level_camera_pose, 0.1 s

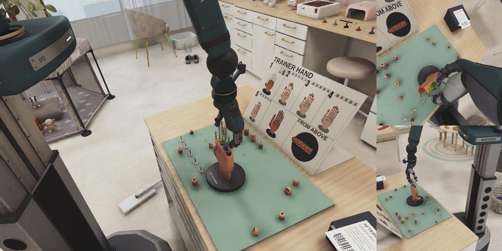R 55 475 622, -28 80 52, 41 60 -69, 55, tips 6 23 124, 21 93 125, 7 92 125. Base. Camera 685, -7 58 81, 99 12 0
R514619405472580552541560431055t500500500i500500500m500500500 B500500500

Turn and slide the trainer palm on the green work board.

R514618406476580555531560426051t516502501m494496500
